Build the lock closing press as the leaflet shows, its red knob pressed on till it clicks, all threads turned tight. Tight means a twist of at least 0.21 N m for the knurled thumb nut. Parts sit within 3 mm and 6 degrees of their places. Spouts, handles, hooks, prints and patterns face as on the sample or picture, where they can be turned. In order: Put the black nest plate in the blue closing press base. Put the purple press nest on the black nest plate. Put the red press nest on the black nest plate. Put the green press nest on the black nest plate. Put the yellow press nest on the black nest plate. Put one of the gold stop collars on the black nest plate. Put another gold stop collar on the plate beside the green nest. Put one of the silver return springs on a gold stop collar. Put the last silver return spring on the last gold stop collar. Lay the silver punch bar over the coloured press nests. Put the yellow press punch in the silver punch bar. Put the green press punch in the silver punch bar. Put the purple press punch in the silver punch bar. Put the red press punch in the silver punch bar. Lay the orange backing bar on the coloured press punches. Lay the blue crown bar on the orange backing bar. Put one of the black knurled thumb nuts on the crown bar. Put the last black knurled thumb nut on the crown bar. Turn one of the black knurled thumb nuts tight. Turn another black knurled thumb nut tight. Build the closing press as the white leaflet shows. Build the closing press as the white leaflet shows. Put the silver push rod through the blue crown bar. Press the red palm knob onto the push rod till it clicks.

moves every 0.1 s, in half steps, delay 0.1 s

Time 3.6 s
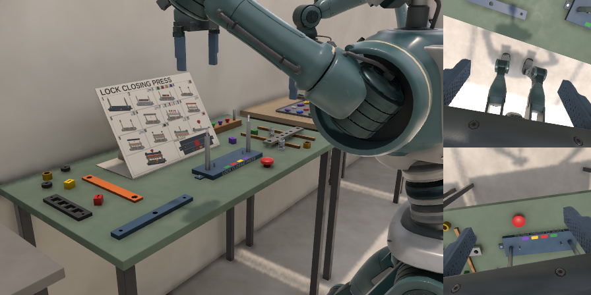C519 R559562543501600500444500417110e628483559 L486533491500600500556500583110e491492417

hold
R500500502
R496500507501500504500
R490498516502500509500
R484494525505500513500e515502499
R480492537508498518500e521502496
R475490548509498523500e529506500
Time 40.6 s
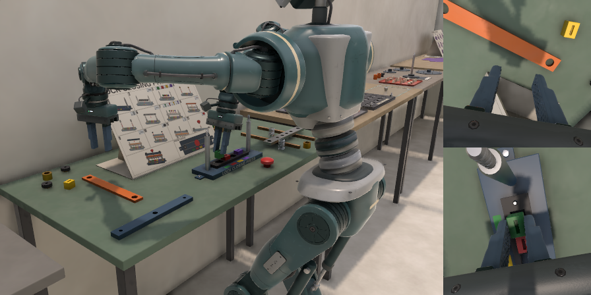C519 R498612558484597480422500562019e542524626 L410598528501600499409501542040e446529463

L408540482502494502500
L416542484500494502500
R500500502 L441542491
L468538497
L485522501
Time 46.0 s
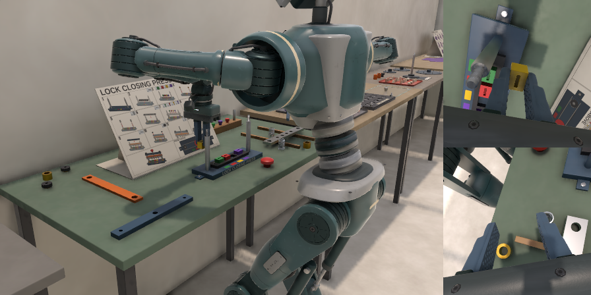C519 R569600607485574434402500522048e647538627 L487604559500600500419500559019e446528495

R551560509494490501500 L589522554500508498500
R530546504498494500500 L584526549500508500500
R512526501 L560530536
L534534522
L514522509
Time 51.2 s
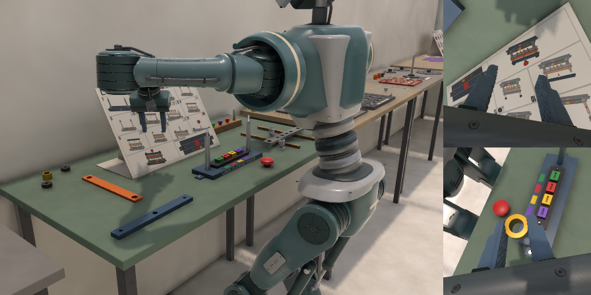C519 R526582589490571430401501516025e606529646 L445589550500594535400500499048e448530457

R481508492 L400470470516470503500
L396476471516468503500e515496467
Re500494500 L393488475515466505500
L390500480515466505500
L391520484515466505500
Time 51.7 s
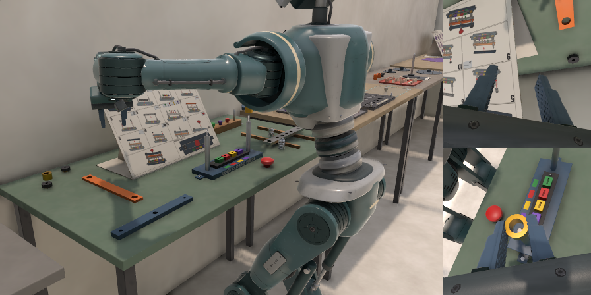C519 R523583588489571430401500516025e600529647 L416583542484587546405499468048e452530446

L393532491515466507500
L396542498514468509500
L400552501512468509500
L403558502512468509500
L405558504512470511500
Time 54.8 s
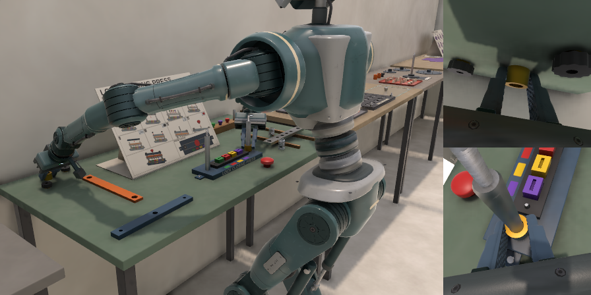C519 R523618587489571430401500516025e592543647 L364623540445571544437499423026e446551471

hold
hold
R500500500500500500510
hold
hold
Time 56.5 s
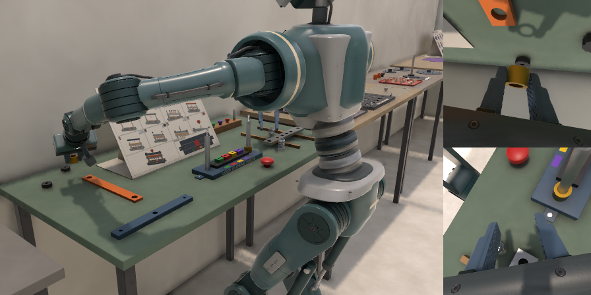C519 R546605601501578438400500498044e613535645 L388608540467571562412499453026e450543452

R550516513508488500500e533500489 L580470499500540500500
R523516507504494499500 L578472499500538500500
R508506502 L578470499500538498500
L579470497500538498500
L579470497500538500500
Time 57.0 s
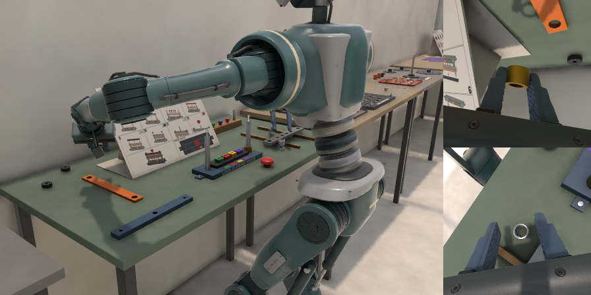C519 R555607604506582442401500490044e622535642 L410600539491571570401500488026e455541441

L579470497500538500500
L579472495500538498500
L579472495500538498500
L579472497500536500500
L578472501500536500500
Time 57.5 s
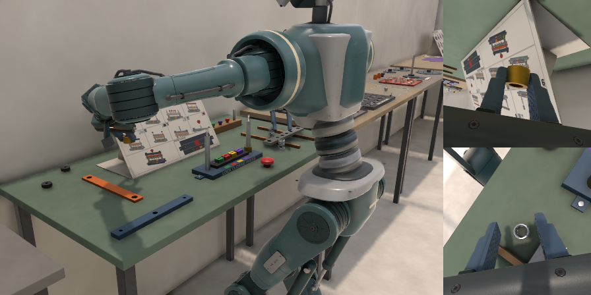C519 R555607604506582442401500490044e622535642 L432592538517571569403500524026e459539436

L577474502500538498500
L577476504500538498500
L576478506500538500500
L578480509500538500500
L577482513500536500500
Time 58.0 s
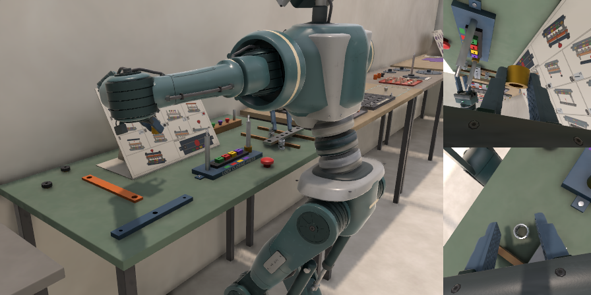C519 R555607604506582442401500490044e622535642 L454585539540571558418500557026e458539436

L577482515500536500500
L574484516500536500500e477496538
L574486518500538500500
L573488520500538500500
L573492520500536498500
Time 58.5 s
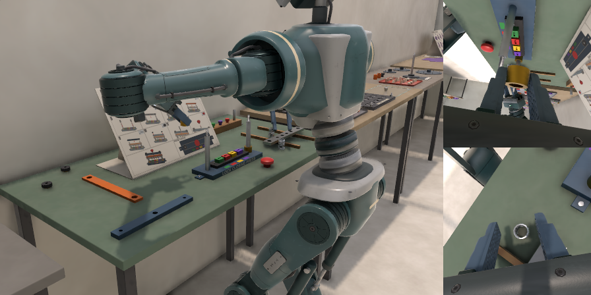C519 R555607604506582442401500490044e622535642 L475581544558571540443499582026e453539445

L570498517500534498500
L553510511500526500500
L531520509500516500500
L515514505
L504504501
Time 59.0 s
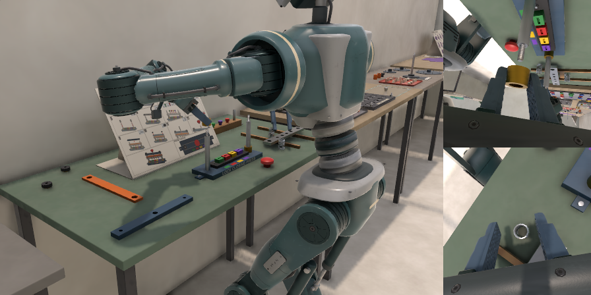C519 R555607604506582442401500490044e622535642 L489583548566570525465500594026e448541458

L500500500500500500500
hold
R500504500 L498502500
R500522502500498500500 L498514500
R500542502 L498528500
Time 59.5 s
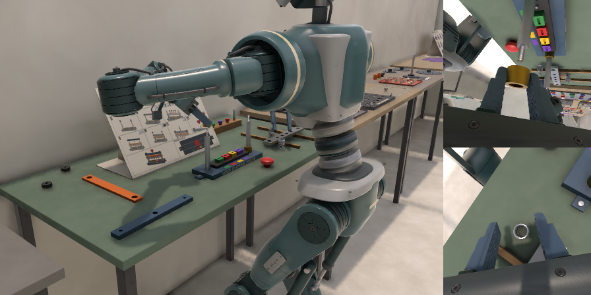C519 R555607604506582442401500490044e622535642 L489584548566570525465500594026e448542459

R500546500 L500532500
R500540500 L500530500
R500536500502500500500 L500524500
R500532500502500500460 L500520500
R500520500500500500460 L500528500
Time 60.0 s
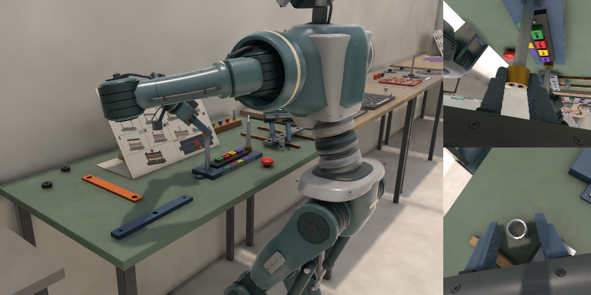C519 R555619604507582443401500489044e618538643 L489591548566570525465500594026e448545459

R500506500500500500460 L500540500
R500500500 L500552500e500512508
L500560498
L498562500
L500562500
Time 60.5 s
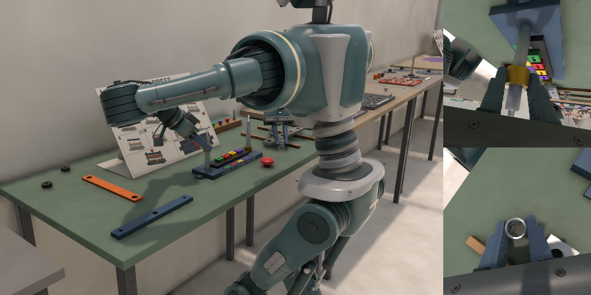C519 R555621604507582443401500489023e617539644 L489605548567570525465500594026e448548460

L500558500
L500552500
L500538500
L500522500
L500510500
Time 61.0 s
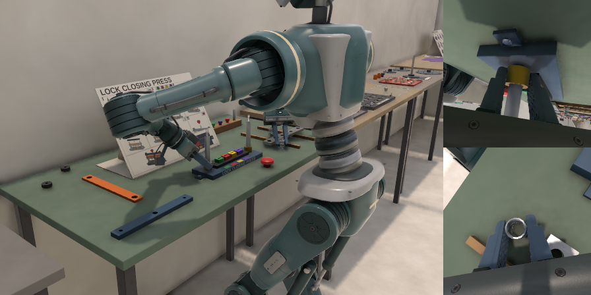C519 R555620604507582443401500489023e617539644 L489619548567570525465500594026e449555463

hold
hold
L500500500500502500510
L500500500500502500509
L500500500
hold
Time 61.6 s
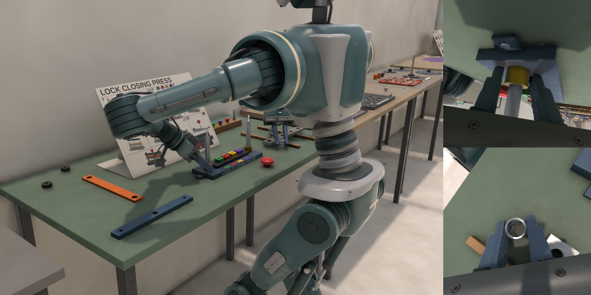C519 R555621604507582443401500489023e617539644 L489619548567570525466500594035e449555463

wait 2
R495478495500502500500e502488500 L485484495
R486454487500506500500 L468468487
R473442474500510500500 L459460483500502502500
R459440462500516500500 L453462482499506506515
R449436452500520500500 L447472478495516511500
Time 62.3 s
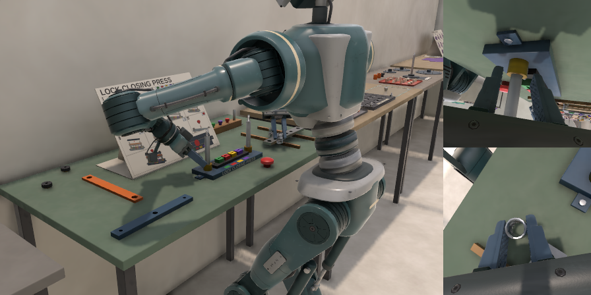C519 R552612601504582443400500493023e617536644 L484613545566571524466500594035e449552460

R441430444500524502500 L442480475494524517500
R439430442500524502500e461472510 L440486475496528520500e491472514
R437432441500524500500e449466509 L442490473495528521500e493476515
R433440440498526500500e439468507 L442492475497528522500e495484511
R432446438498526502500e429466505 L442492475497528522500e494486507
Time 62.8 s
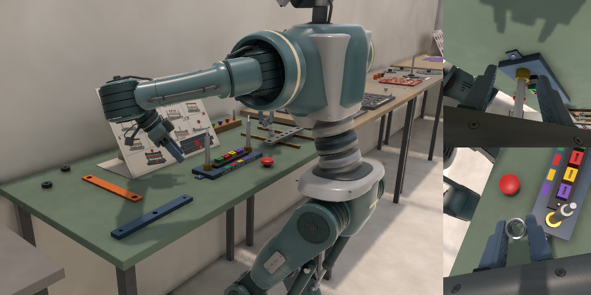C519 R536594586492583444401500515023e607529646 L468608538557581508487500599050e447546461

R426452435500526502500 L442490475499528522500e497484503
R424460434500526500500 L442490475502530521500e497484503
R420468434498526500500 L440490477502528521500
R418474433498526500500 L439490479502528521500
R416478435500524502500 L441490479504528521500
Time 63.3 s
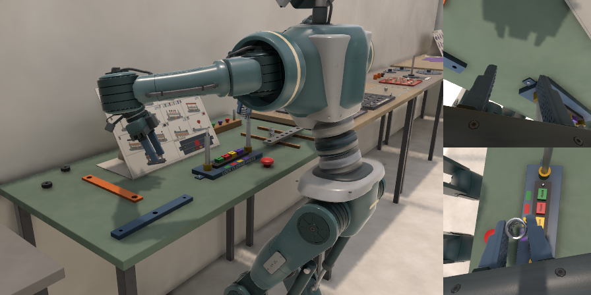C519 R516582568479583448408500538023e583518644 L451605532540592494514500599050e447542462

R416482435500524502500e398452451 L441490479506528522500
R416488435498526500500e402454442 L441488479507528522500
R421496438500524500500 L441488479508528520500
R440510454500518502500 L441490481508528518500
R462522475500512502500 L441492481510528519500
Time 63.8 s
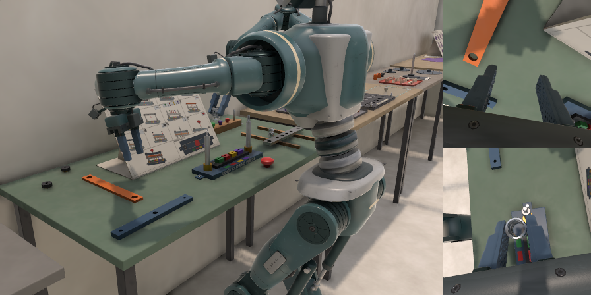C519 R493578549468583454419501558023e555506630 L435602526519598492541500591050e447539459

R481518492 L443494481510528519500
L446500484510526519500
L459510489509520514500
L475520493507512508500
L489516495502506502500
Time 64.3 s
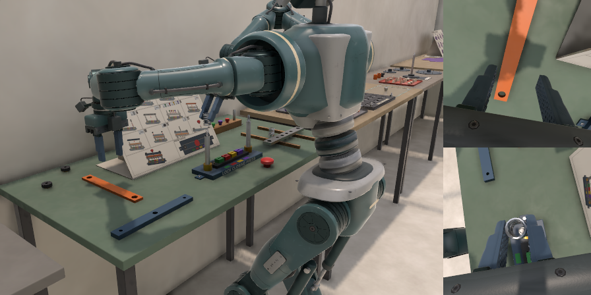C519 R488581546464582456422500562023e549506626 L420602521501600499562500579050e449538453

hold
hold
hold
hold
R500514502
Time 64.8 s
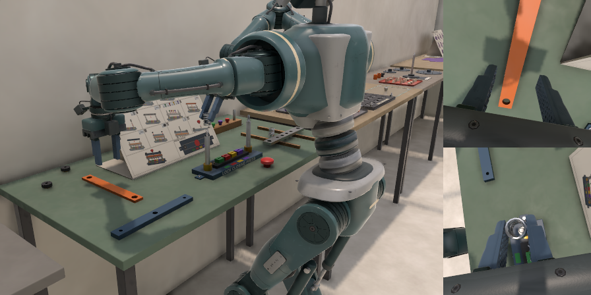C519 R488581546465582456422500562023e549506626 L419604520500600499564500577050e449539453

R500530502
R498534502
R498530500500502502500
R500524500
R502522500500500500500
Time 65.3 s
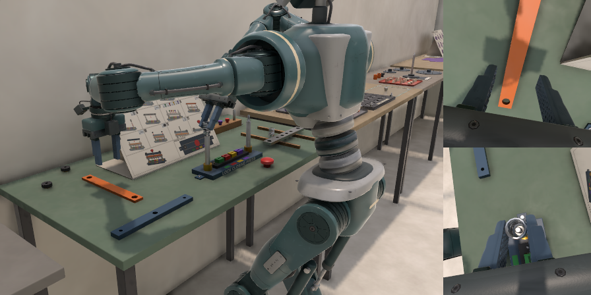C519 R488588546464582456422500563023e547509625 L419604520500600499564500577050e449539453

R500532500e489512495
R500546500e483520492
R500558500e480532496
R500562500e482544500
R500562500e484548501
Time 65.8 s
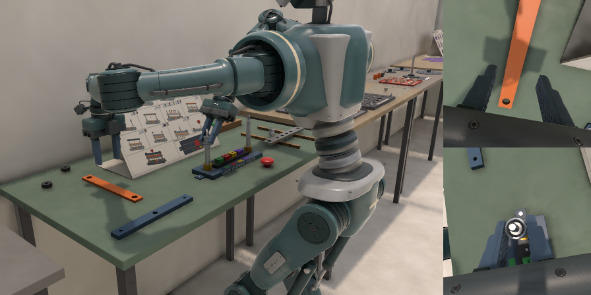C519 R488600546464582456422500563023e544514624 L419604521500600499564500577050e449539453

R500556500
R500540500
R500524500
R502512500
hold
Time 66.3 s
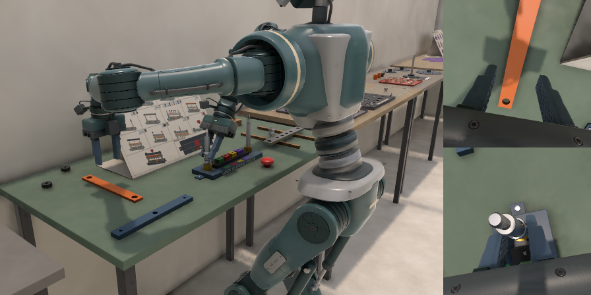C519 R488612546464582456422500563023e541525624 L419604520500600499564500577050e449539453

hold
R500498500500500500510
R500498500500500500508
hold
hold
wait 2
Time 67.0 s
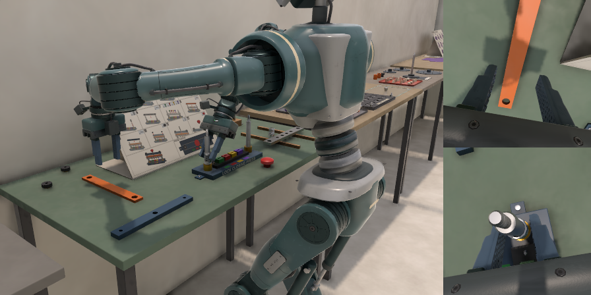C519 R488612546464582456422500563031e541526625 L419604520500600499564500577050e449539453

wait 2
R508482510
R518462522
R524454532500498500500e533444515
R526458540500494500513e538438512
R528468557500490500500e554450524
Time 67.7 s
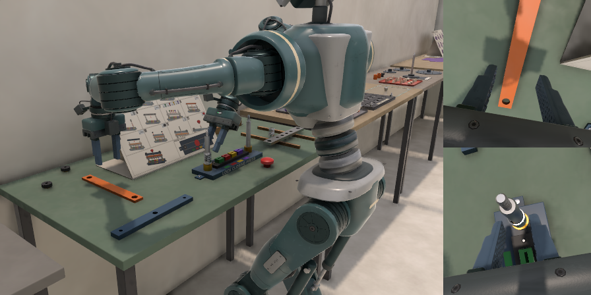C519 R492605550464582455422500562031e546518627 L419604521500600499564500577050e449538453

R531478574500486500500e576492547
R532482589500482500500
R534486596500478498500
R536486596500476498500
R538488596498476500500
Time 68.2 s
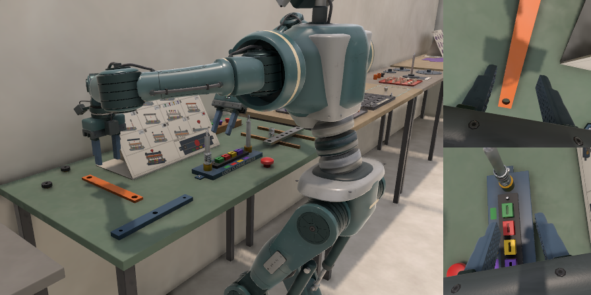C519 R500598572471582451414500551044e568519641 L419604521500600499564500577050e450539453

R540490597500476500500
R543492595500476500500
R547494592500476500500e560514507
R552498589502476500500e553508503
R559504587502476500500e549508500
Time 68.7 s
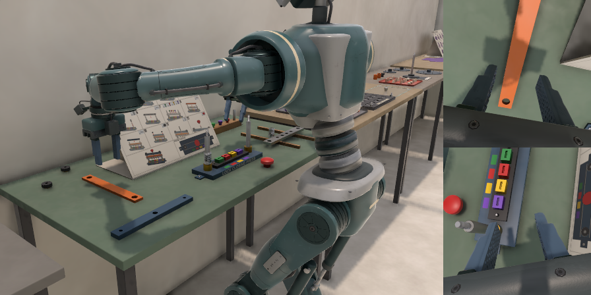C519 R512595598483581445405501531044e591528647 L419604521500600499564500577050e449538453

R566510584500476500500e549506498
R568512580500478500500
R573514577502478498500
R576518574502478498500
R575520571502478500500
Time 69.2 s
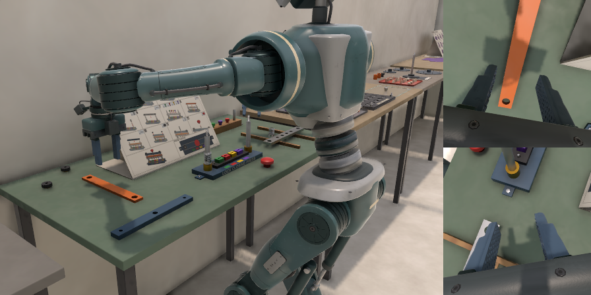C519 R530597621495581442400500510044e605530646 L419604521500600499564500577050e449539453

R573522571502478500500
R569526566502480498500e515504497
R549532548502484498500
R527534528500490500500
R512524513
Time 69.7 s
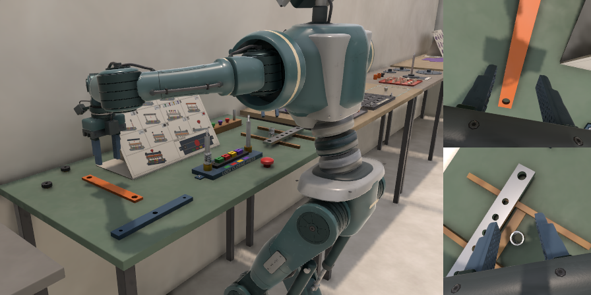C519 R548604639505582443400500491044e611533645 L419604521500600499564500577050e450538453

hold
hold
hold
hold
R500522502502500500500
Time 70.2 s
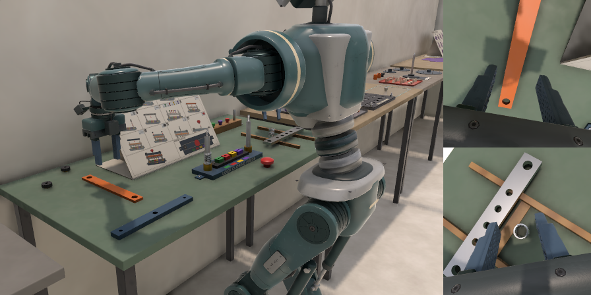C519 R550607641507582443401500489044e611534645 L419604520500600499564500577050e449539453

R500542502
R500546500
R500540500
R500536500
R500534500
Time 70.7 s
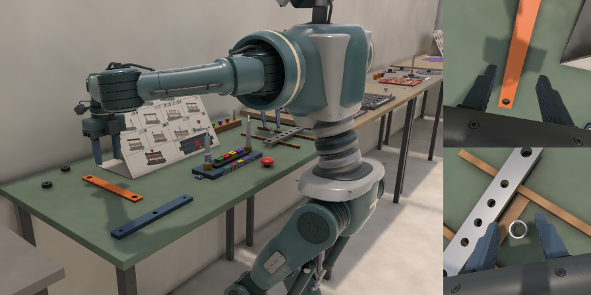C519 R550616641507582443401500489044e608537646 L419604521500600499564500577050e449539453

R500520500
hold
hold
R500500500500500500460
R500500500500500500460
R500500500500500500460
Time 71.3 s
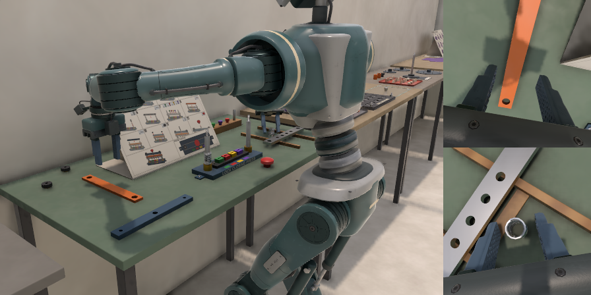C519 R550621641506582443401500489044e607539646 L419604520500600499564500577050e449539453

R500500500500500500465
hold
hold
hold
hold
R495480493
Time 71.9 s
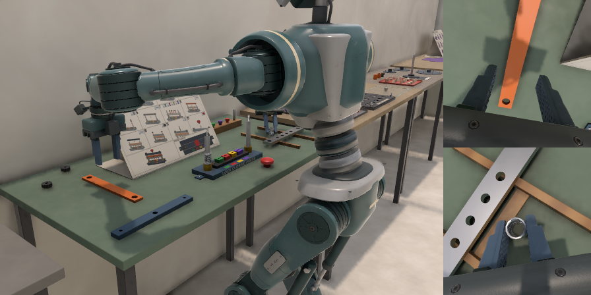C519 R550621641506582443401500489023e607539646 L419604520500600499564500577050e449539453

R491458484
R484450470
R478452452e506478501
R468448438e496476499
R462444428
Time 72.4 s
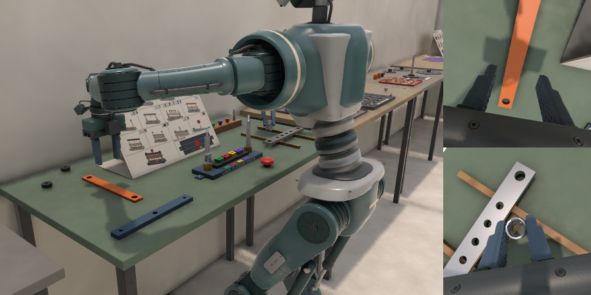C519 R546609632506582443401500489023e609535646 L419604521500600499564500577050e449538453

R461442424500500500500
R461442424
R461444424
R461442424e471474502
R461442424e463470502 Le498496500
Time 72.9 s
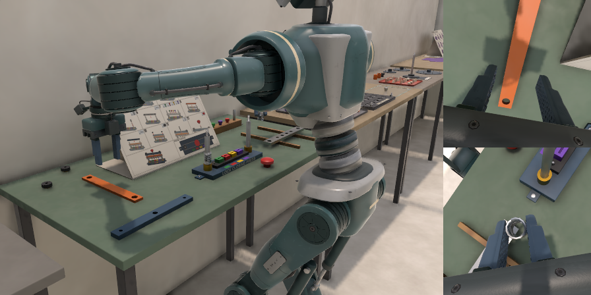C519 R535594611506583444401501489023e605530646 L419604521500600499564500577050e449539453

R461444424e457472501
R461448426
R464456429
R471478445
R481500463
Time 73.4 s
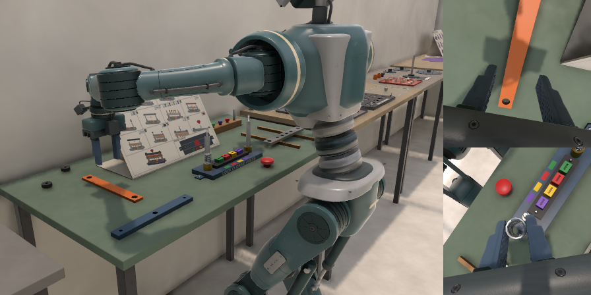C519 R525580591507583444401501489023e593522646 L419604521500600499564500577050e449538453

R492506482
hold
hold
R500516500
R500530498498500500500
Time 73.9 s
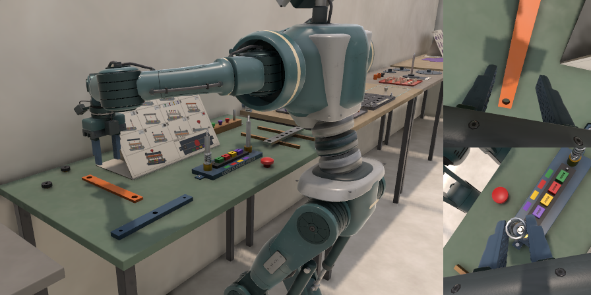C519 R523581588506582444401500490023e589522646 L419604521500600499564500577050e449538453

R500534498e494510501
R500532500
R500526500
R500522500
R500532500
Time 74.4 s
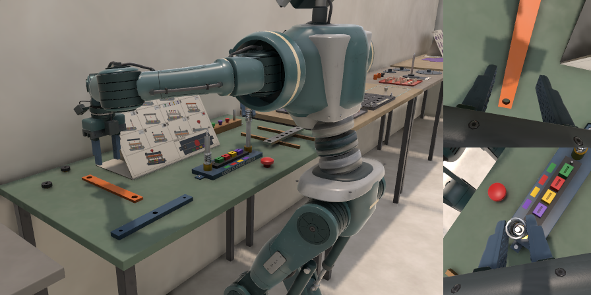C519 R523589587506582443401500489023e587525646 L419604520500600499564500577050e449538453

R500546500
R500558502
R500562502
R500562500e484524499
R500556500e484516499
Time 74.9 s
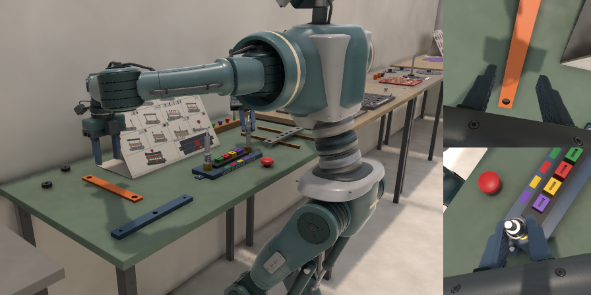C519 R523604587507582443401500489023e585531646 L419604520500600499564500577050e449538453

R500540500e490516500
R500524500
R500512500
hold
hold
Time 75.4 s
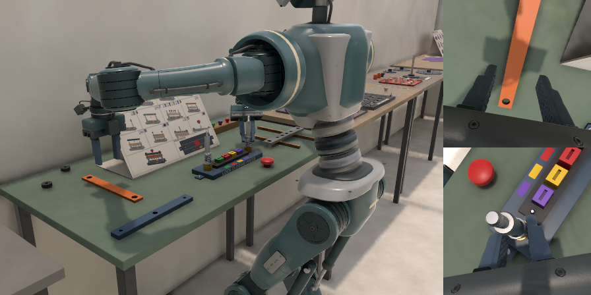C519 R523612587506582443401500489023e583535646 L419604520500600499564500577050e449538453

R500500500500500500510
R500500500500500500508
hold
hold
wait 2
R499480514
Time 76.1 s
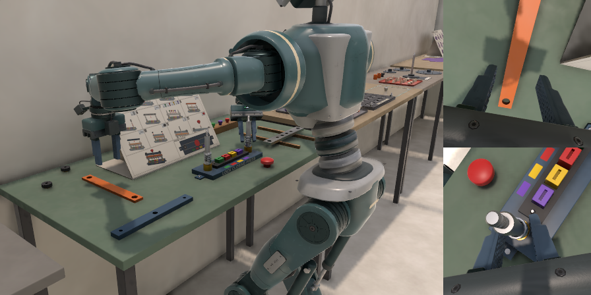C519 R523612587506582443401500489031e583535646 L419604521500600499564500577050e449538453

R500460529
R506454540504504501500
R515458546508510500525
R530472551515518499500
R543488554520526500500
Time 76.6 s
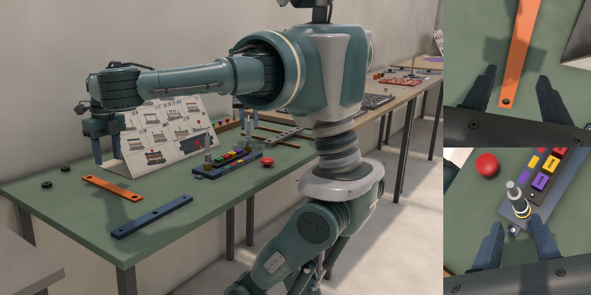C519 R525602597503584447400500495039e590531647 L419604521500600499564500577050e449538453

R549498556523530499500e581480493
R550500554523530497500
R550500554524530495500
R552500554524530493500
R554498555522530493500
